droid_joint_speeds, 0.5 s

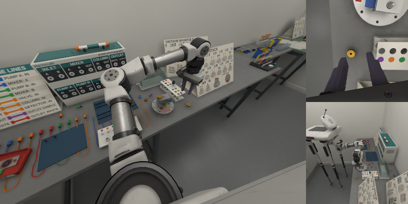R joints -10 103 77 95 75 101 152, 634 -324 137, 0 0 -100, 87 49 0, 33. Torso joints 612. Base. Camera 248 -21 505, 67 -18 -71, -26 -96 0

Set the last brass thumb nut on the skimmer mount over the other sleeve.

[0.16, -0.18, 0.23, -0.02, 0.20, -0.21, -0.07, 0.70, 0.000, 0.000, 0.000, 0.000]
